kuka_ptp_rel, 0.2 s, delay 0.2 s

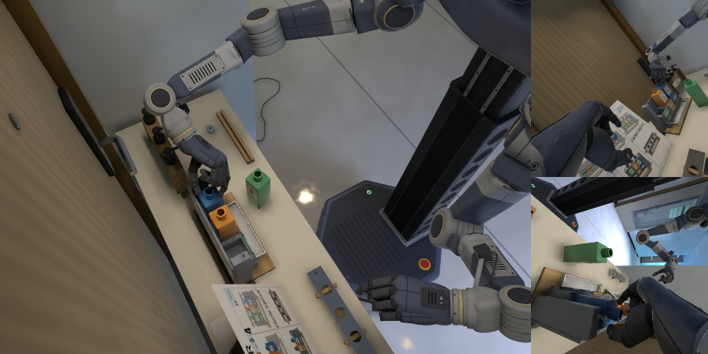R joints 27 73 -74 38 119 -92 -152, 603 -131 179, 39 53 -75, -82 58 -2, 23, tips 15 20 124, 16 73 125, 6 43 74, -10 40 65, -22 39 59. L joints 20 18 29 113 67 -104 -54, 438 264 254, 44 -37 -82, -63 53 -57, 26, tips 15 -19 124, 15 -75 125, 6 -43 74, -10 -41 66, -21 -39 60. Torso joints 630. Base. Camera 707 345 1058, -23 -44 -87, -87 49 -1

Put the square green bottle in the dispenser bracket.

R: PTP_REL {A1 1.41, A2 0.97, A3 0.87, A4 2.88, A5 -0.02, A6 -0.32, A7 2.85}
R: GRIP(23.5)
L: PTP_REL {A1 -1.29, A2 0.21, A3 -1.65, A4 -0.10, A5 -0.46, A6 -0.62, A7 -1.37}
L: GRIP(24.8)
